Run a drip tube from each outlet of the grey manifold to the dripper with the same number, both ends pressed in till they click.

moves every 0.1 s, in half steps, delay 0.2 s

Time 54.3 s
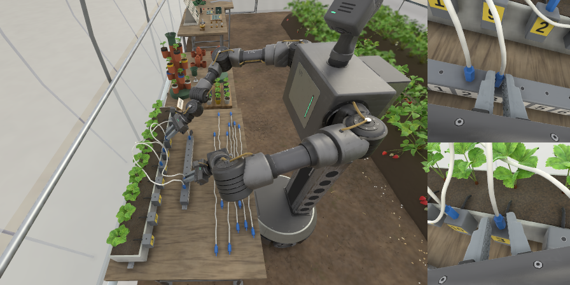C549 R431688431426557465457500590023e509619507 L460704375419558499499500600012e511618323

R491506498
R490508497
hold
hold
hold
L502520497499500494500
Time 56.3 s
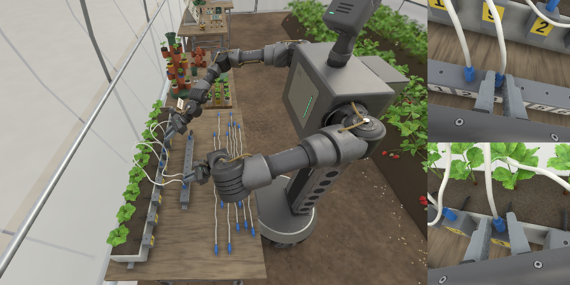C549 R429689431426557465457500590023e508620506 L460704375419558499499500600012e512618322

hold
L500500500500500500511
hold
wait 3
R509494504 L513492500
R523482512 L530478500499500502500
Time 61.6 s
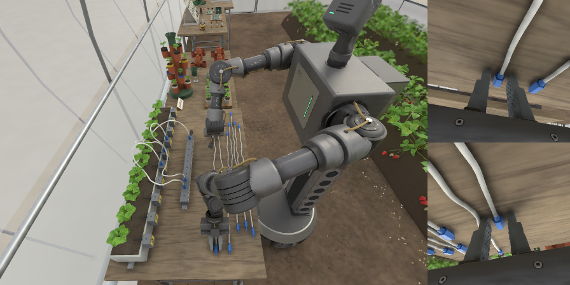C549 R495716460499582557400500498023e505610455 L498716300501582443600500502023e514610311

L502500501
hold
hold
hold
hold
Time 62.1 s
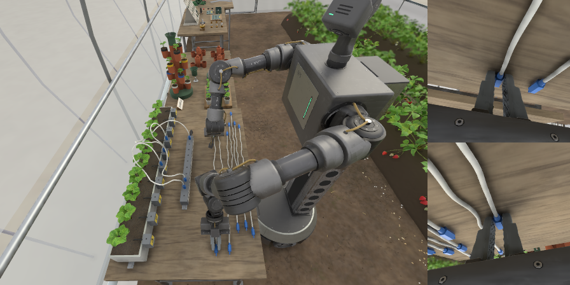C549 R495716460499582557400500498012e505610455 L498716300501582442600500502012e514610311

hold
R498484499 L500484500
R500464497499502502500 L500464503
R500430493494508501500 L498430509507496500500
R502406487487514500500 L501404516513490500500
R501386478477520501500 L500386527522484501500
R501382471472528501500e502388571 L501382543528478503500
R501382468465536504500e509396586 L498382553534474505500e541398458
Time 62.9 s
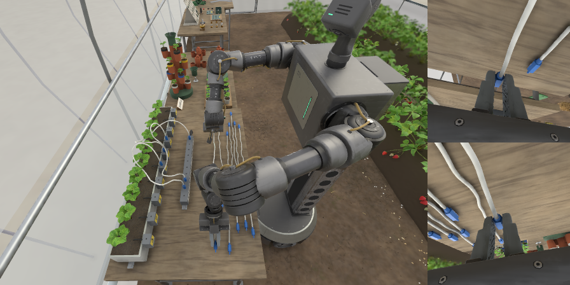C549 R495701458502585552400499505012e503593463 L498701303503585448600500506012e518595304

R498388469462540507500 L495388561538472506500e545400463
R487398473460542510500 L481398570543470509500e545420466
R473410475458544514500 L463408577543468512500
R455428474457546518500 L440428578544466515500
R442446474460544520500 L423448580543468516500
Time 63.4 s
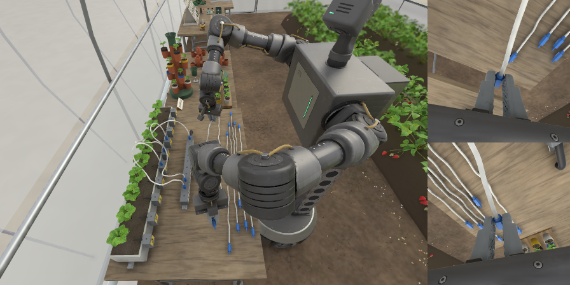C549 R493672450507598520407499537012e508572488 L495672318506598479596501529012e528573294

R429466472462544524500 L407466583540468520500
R421480472464544528500 L398478584539468524500
R420492473467544531500 L394490583538468526500
R417496474469546535500 L391496581537468527500
R419500472473546537500 L393502578535468531500
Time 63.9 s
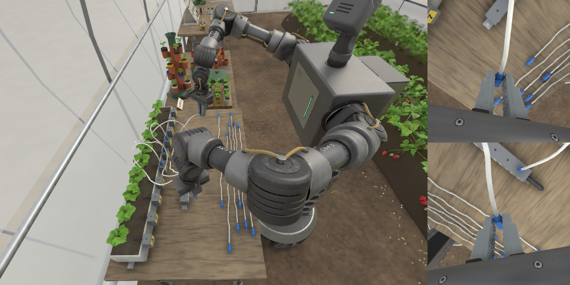C549 R477661444488598487429500570012e511574506 L473661339490598515583500556012e527577293

R421502472476544539500 L397504573532466534500
R430504473479544542500e488528486 L407514565533466537500
R439506475482544544500 L420528558530468537500
R455510480487544545500 L441548543529468539500
R471514486490544544500 L461562529526468539500
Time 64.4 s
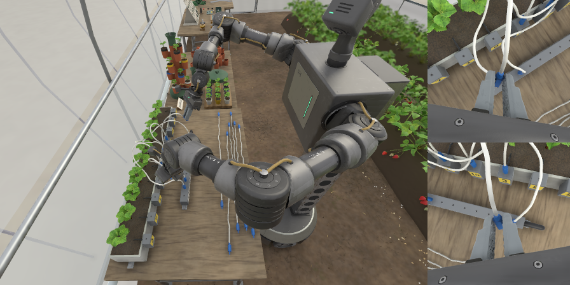C549 R457661437449583479463500593012e509582506 L448663358458584535564500577012e523592295

R489516492494542542500 L480572513521470538500
R499514494497536538500 L495570504518472533500
R502510497499522524500 L502560497511482523500
R501508498 L505546496
L503524502
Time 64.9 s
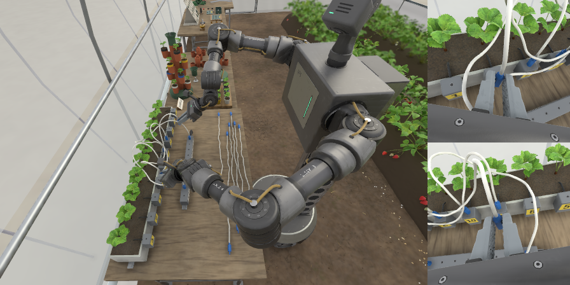C549 R452664435419559497497501600012e503590489 L440678363427560534542500591012e526615291

hold
R502502501
hold
hold
hold
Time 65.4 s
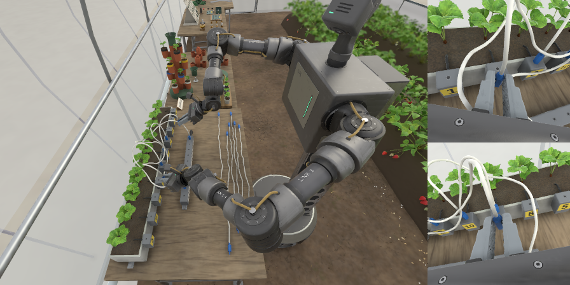C549 R452665435418557499499500600012e503590487 L441682363425557533541500591012e526617291

L500500500
L491500506
L474502511501500498500
R507500500 L463504517
R522502501 L459506519
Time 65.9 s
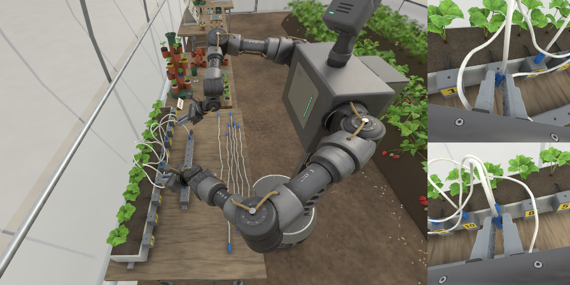C549 R452665435418557499498500600012e503590487 L439683364425557533541500591012e525617293

R544508500e498490466 L468506516
R570518499e499478434 L481506509
R576532499e501476411 L493508502
R563552499e502496402 L500510500
R542574501 L501518498
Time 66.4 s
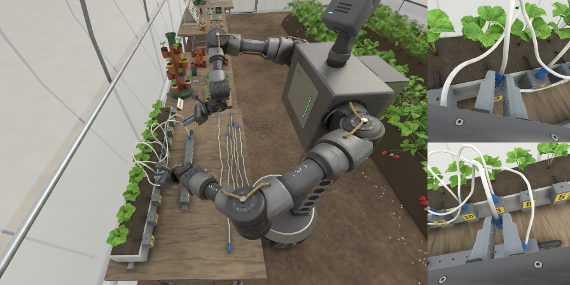C549 R462668435418557498498501600012e503587477 L431684367426558534541500591012e521619299

R522586501 L498524499498500499500
R510590503 L499530502496500495500
R503588502 L501540498496500492500e490506517
R500572500 L500540497496500492500
R498550499 L501548496496500492500
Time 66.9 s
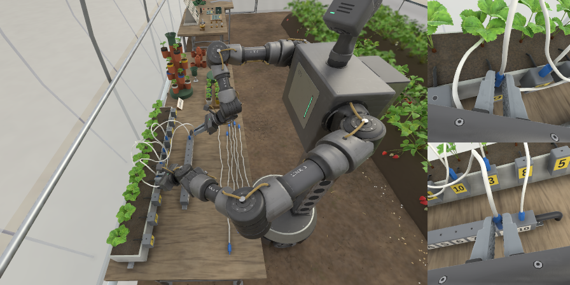C549 R471688435418557499499500600012e502602466 L431688367426558533541500591012e521621301

R498530499e502516494 L501542496496500492500
R496516499501500498500e502502491 L501544496
Re501498496 L501544496496500489500
hold
hold
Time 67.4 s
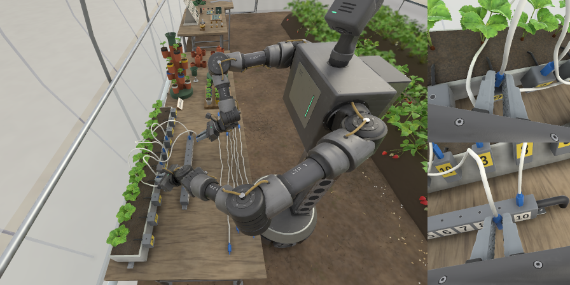C549 R472697435418557499499500600012e503607465 L431689367426558533541500591012e521621302

hold
hold
R490504497
R488506496
hold
R491506498
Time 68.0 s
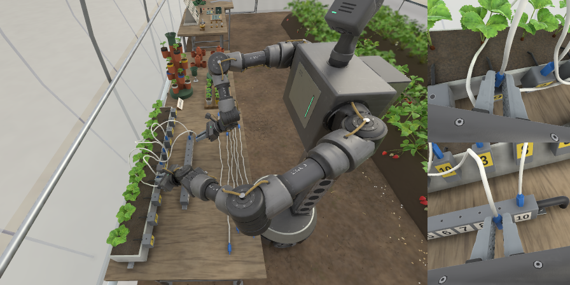C549 R471697435418557499499500600012e503607465 L431689367426558533541499591012e521621302

hold
hold
L501528496496500492500
L501514498498500496500
L501504498498500499500
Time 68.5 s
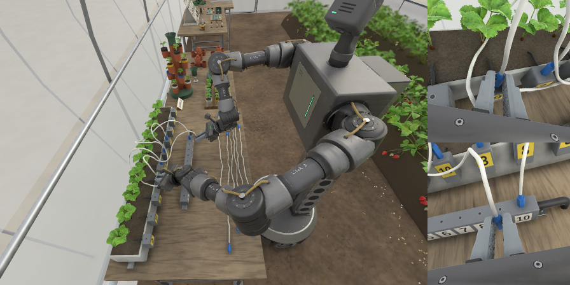C549 R470697435418557499499500600012e503607466 L431689367426558533541499591012e521621301

L501498498500500500500
hold
L500496500
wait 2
R480502500e497500525 L501496498499500502511
R460504500499500502500e496500542
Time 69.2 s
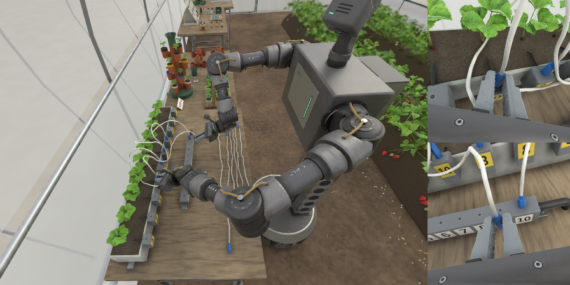C549 R470697434418557499499500600012e503607466 L431689367426558533541499591012e521621301

R452504502e499502549
R458506499e499504539
R471506499e499506529
R486508499e500510520
R494510501e501514516
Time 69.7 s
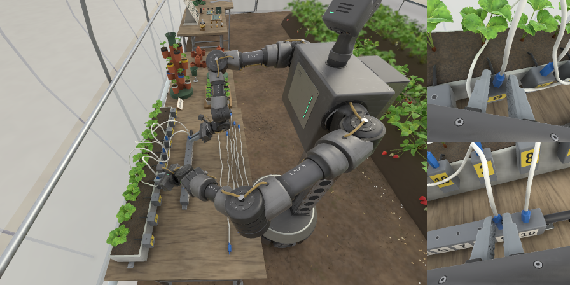C549 R460699434418557499499500600012e502608475 L431688367425558533540500591023e521620300

R500514500e502518511
R500520500500500497500e504520511
R502526501e503522510
R500526500501500496500e500518510
R502532501500500493500e503520510
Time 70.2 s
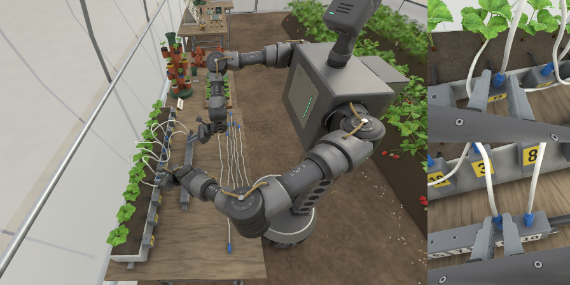C549 R459702435418558499499500600012e503612478 L431688367425558533540500591023e521620300

R500534503500500490500e503518512 L497504500
R500538503e504520508
R500532503e501512506
hold
hold
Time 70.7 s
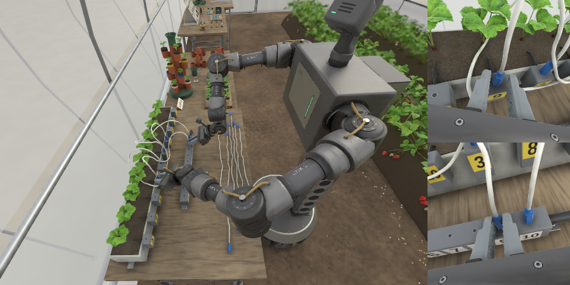C549 R459704435418558499499500600012e503615481 L432688367425558533541500591023e521621301

hold
hold
hold
L492504501
L489508502
L489508502
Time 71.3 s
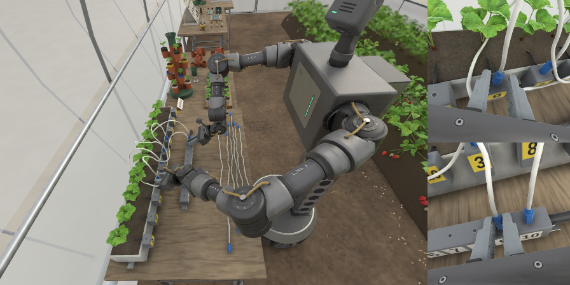C549 R459704435418557499499500600012e503616481 L432688367425558533540500591023e521621301

hold
hold
R502520501500498493500
R500508500500498497500e503508512
R501502498500500500500e500514517
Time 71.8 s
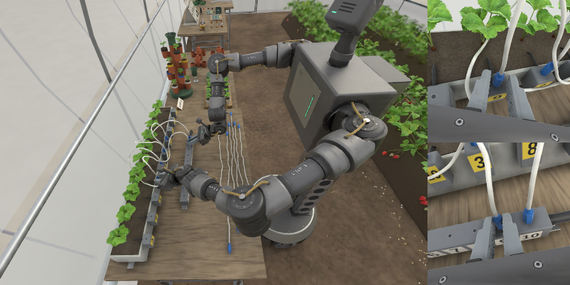C549 R459704435418557499499500600012e503616481 L431689367425558533541500591023e521621301

R501496498e502512514
R500496500502500501500e501506506
hold
L501500498
hold
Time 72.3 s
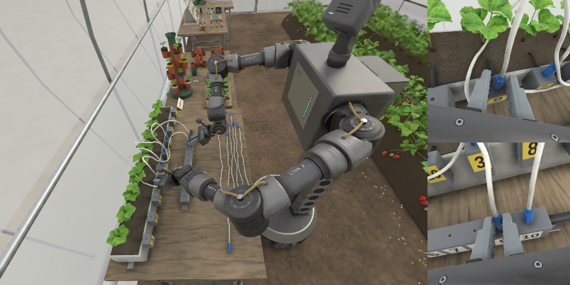C549 R459704435418558499499500600012e504618484 L431689367425558533540500591023e521621301

R500500500500500500500
hold
hold
hold
hold
hold
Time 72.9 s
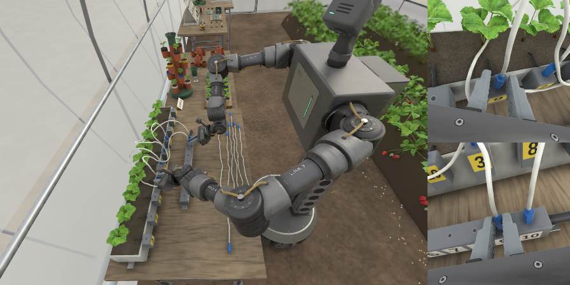C549 R459704435418558499499500600012e504618484 L431689367425558533541500591023e521621301

hold
hold
R500500500500500500511
hold
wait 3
R512492501 L510492497
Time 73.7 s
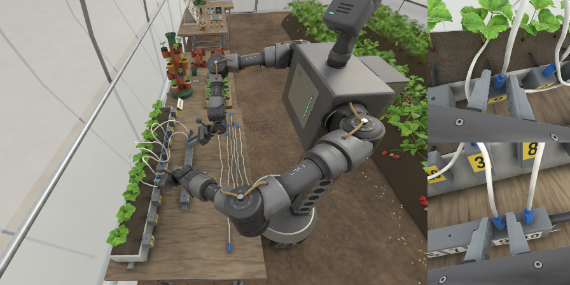C549 R459704435418558499499500600023e504618484 L431689367425558533541500591023e521621301

R530478503499500502500 L524482491
R554458510501492496500 L549468481499504494500
R575442523502482484500 L573456475495512486500
R576438541504470471500 L584456477488520476500
R569446558507462460500 L586466481481528469500
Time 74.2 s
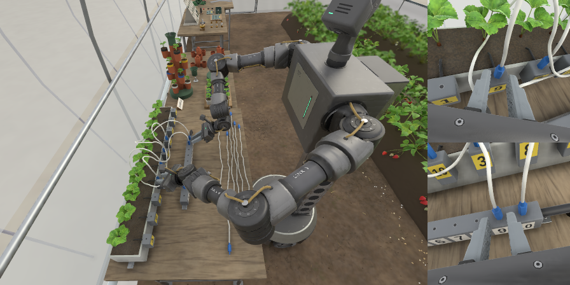C549 R469697437421562494493500600023e504617492 L440683364429561535544500590023e525615293

R555462570510456456500 L582478486476532462500
R546476576513452455500 L579488484473534460500e495422506
R540488577516450457500 L579494481470534460500
R536496576521452458500 L577498477467534463500
R531498575525452459500 L574500477466534465500
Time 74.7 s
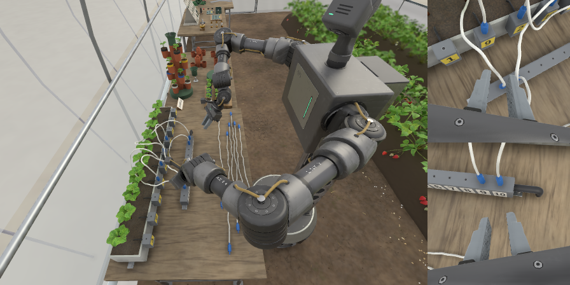C549 R483688454454586479456499590023e515599525 L461678359461586534566500575023e525597291

R529504576527452460500e514460518 L571508478465534467500
R527506577530454463500e499464494 L569514481463534470500
R526506579534454468500e490466480 L567518483460534473500
R527508577536454472500e481472461 L569524484459534475500
R529506576539454474500e478474456 L569524484458534476500
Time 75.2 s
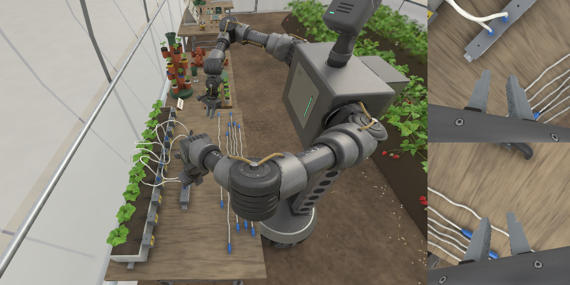C549 R491689474492599491423500564023e518590529 L479680354493599511586501552023e519586303

R529506579541454478500 L569528484455534480500
R529506581543454482500 L568532486455534484500
R530512584546454484500 L567540487455534487500
R530518584547452487500 L564550488454534488500e469524619
R527536575546454492500 L553560489454532491500e473538627
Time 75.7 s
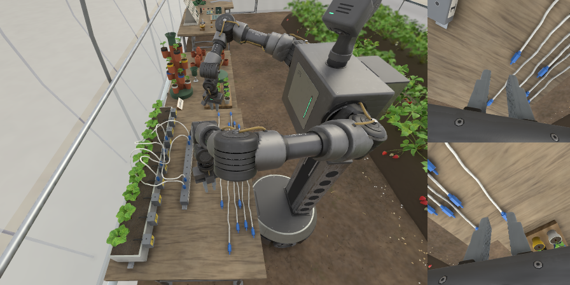C549 R498691494507596528404499527023e513586518 L496688350506596472597500524023e511585324

R522558561544456498500 L540570493456532495500e480562632
R515566541533468499500 L525566496467524498500
R505554516517482500500 L510550497483512500500
R502534504507494500500 L502530497
L501512498
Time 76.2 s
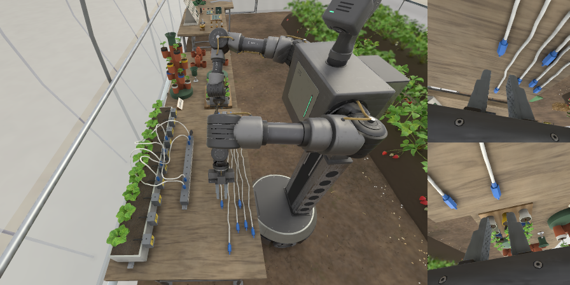C549 R503703508498583556400500496023e506598504 L505703348500582443600500501023e507599351

R501502498 L502502501500500500500
hold
hold
hold
hold
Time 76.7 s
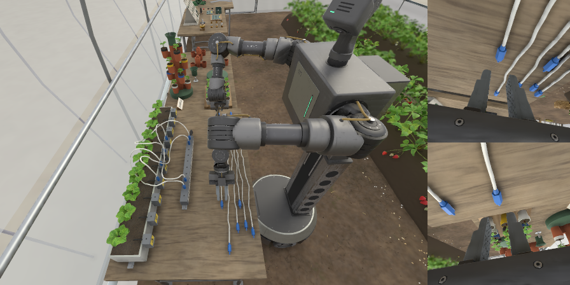C549 R503705508497582557400500495023e506600503 L505705348500582443600500501023e507600351

R506496499 L504498498
R507496500 L506496499
hold
hold
hold
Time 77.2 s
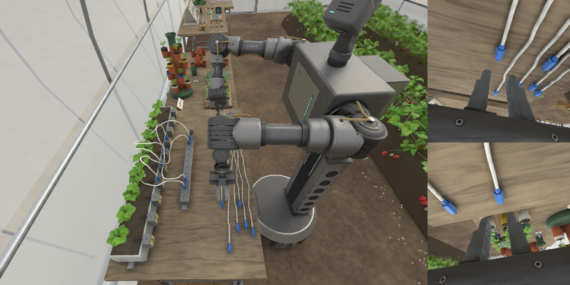C549 R504705508497582557400500495023e506600504 L506704348500582443600500501023e507600351

R496518499500502500500 L497518500
R492536501500506500500 L494536501
R492546501500506500500 L493548502
R494544501500504500500 L494546501
R498536499 L499536502
R500524500 L502526501
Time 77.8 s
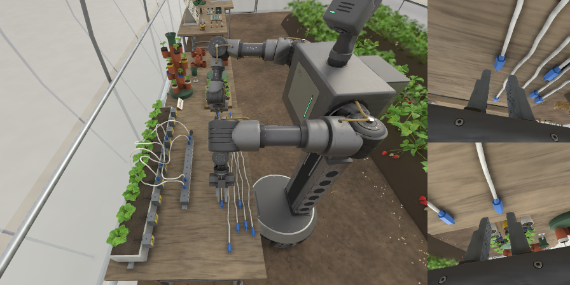C549 R502712508499582557400500499023e506607502 L504712348501582443600500501023e507607353

R502512501
L501504498
hold
R500500500500500500477 L500500500500500500477
hold
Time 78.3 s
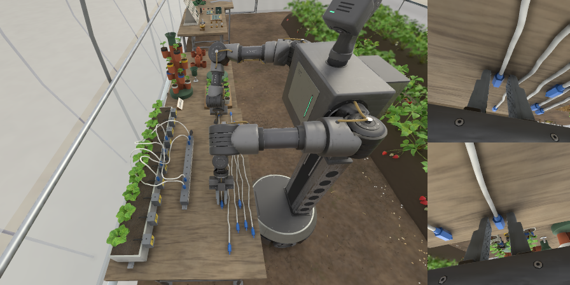C549 R502716508499582557400500499023e506610501 L505716348501582443600500501023e508610353

hold
hold
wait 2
R500484500 L500484500
R500462497 L499462502
R500428490493504500500 L500428507507496500500
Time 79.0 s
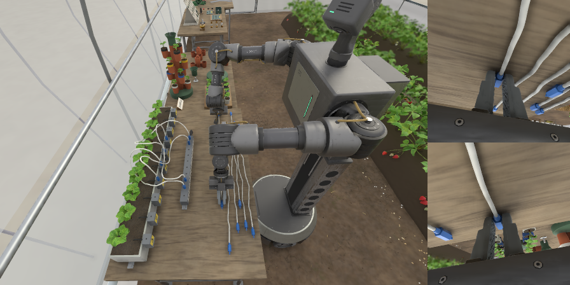C549 R502716508499582557400500499012e506609502 L505716348501582443600500501012e508609353

R501400481486510499500e512408534 L502400514514490501500
R503384462477516501500e520390540 L501384518522482501500
R504384444472520501500 L501384518527478500500
R499388424469522502500 L498388513533476502500
R495398409465524504500 L492398507535474506500
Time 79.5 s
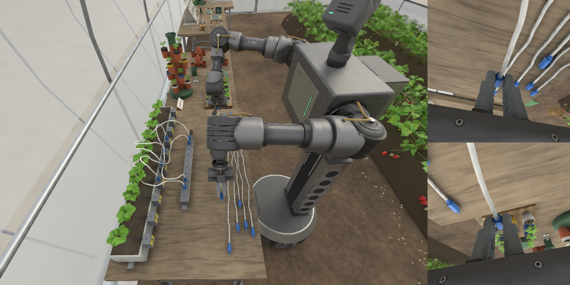C549 R502694502503588547400499507012e509586510 L504694351504588453600501509012e508587341

R486410398464524505500 L480412497537474507500e544428393
R473422388465524507500 L466422489536474509500
R460434383464524508500 L448434486534474511500
R450448379464524511500e500478483 L437448484533474512500
R443460376466524512500 L426462483532474514500
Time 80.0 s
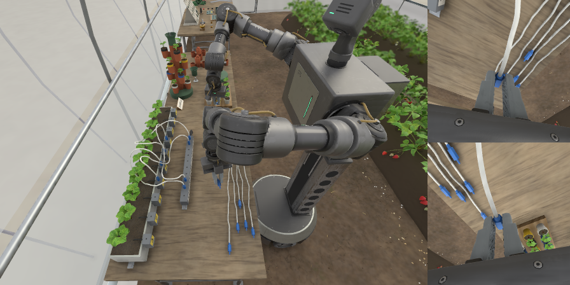C549 R499670477505598518404499527012e515572514 L499670352505598483595500531012e519570313

R438470375468522513500 L423472483531476515500
R434480374468522513500 L417482481531476515500
R431490375468522516500 L413488483530476517500
R428496375469522519500 L412494485527474520500
R430500376470522520500e477530451 L412498485528474523500
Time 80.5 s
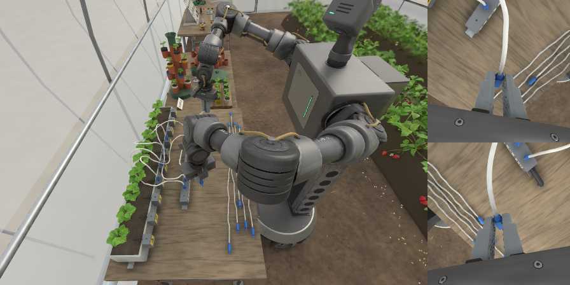C549 R483661446494599489412500547012e511573505 L480662347494599512585499552012e526573297

R427502377469524522500e477532443 L409500485529474524500
R425502375469526525500 L407502484528474526500
R425502375468528526500 L408508487529472529500
R428504379466528532500 L410516491529468534500
R436510398465532537500 L422538495530464540500e519578461
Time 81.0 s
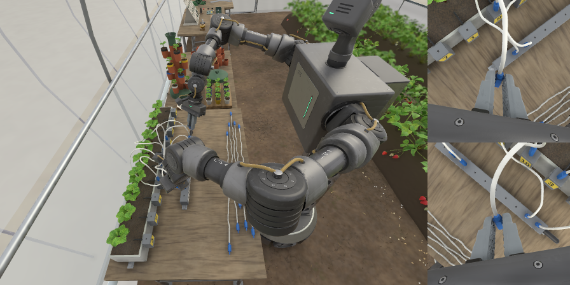C549 R465661414472590467423500564012e505582490 L456661343470590531571500570012e529585289

R453514423465534541500 L441560496530462544500
R473516455467534541500 L467576501528464543500
R492516484473528537500 L492576501523470539500
R500512500485518524500 L503562502514480525500
R502510504 L505546504
